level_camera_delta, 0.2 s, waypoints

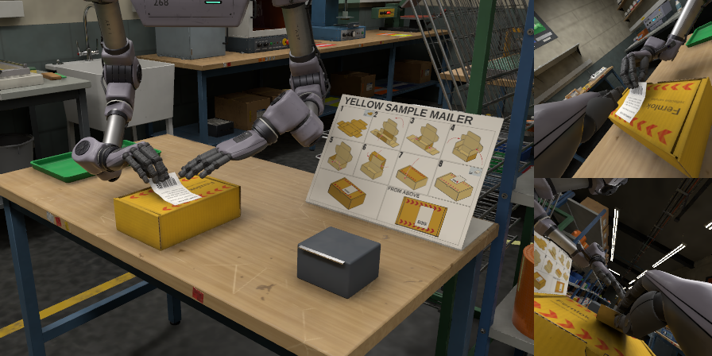R -243 427 1209, 73 56 -40, 43 -83 -37, 0, tips 16 40 124, 21 51 125, 5 51 124, -11 50 121, -28 48 109. L -93 434 1178, -21 98 -7, 92 22 32, 29, tips 55 -104 74, 30 -143 97, 5 -153 102, -20 -144 98, -44 -122 86. Base. Camera 1342, 0 33 94, 100 0 0

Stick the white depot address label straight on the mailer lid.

R497506503501500501500t502512496i499492497m500495497r500500500l500500500 L506524516498500502501t500500500i500500500m500500501r500501501l500500500 B500500500
